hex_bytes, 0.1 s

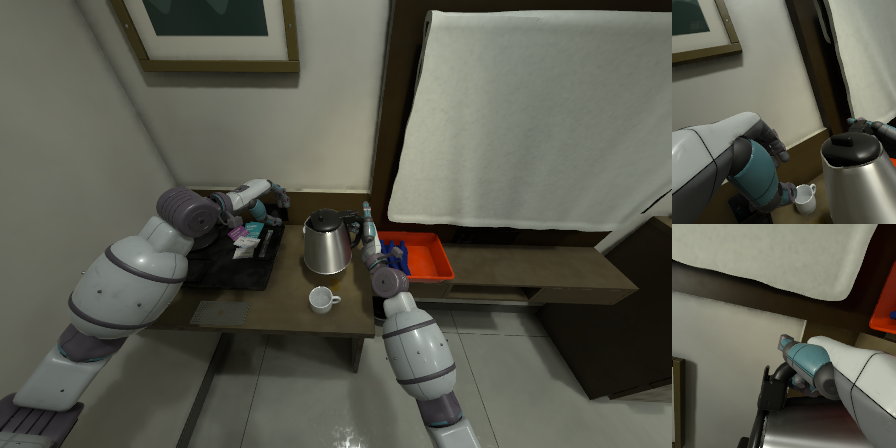R 13 466 549, -85 -31 42, 38 19 91, 0, tips 71 123 96, 32 53 85, 7 60 79. L -167 421 521, 39 86 34, -25 45 -86, 36, tips 22 -30 153, 30 -86 154, 6 -86 154. Base. Head 2 42. Camera 1470, 0 67 74, 100 0 0

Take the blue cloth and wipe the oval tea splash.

8737BB6F88087E0817FFF8008008008008008008008008008BE79F9087BC8238EDB30800800800800800800800800800800800800800800
